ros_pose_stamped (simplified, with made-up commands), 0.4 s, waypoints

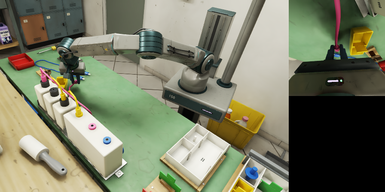R 440 -504 902, -23 -18 -96, 61 -79 1, 17. Camera 1013 182 1502, -70 -35 -62, -51 86 9
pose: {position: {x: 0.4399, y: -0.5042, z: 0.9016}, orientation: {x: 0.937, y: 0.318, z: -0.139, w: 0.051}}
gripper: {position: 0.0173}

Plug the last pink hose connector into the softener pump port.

pose: {position: {x: 0.4764, y: -0.4408, z: 1.0177}, orientation: {x: 0.971, y: 0.235, z: 0.019, w: 0.041}}
gripper: {position: 0.0000}
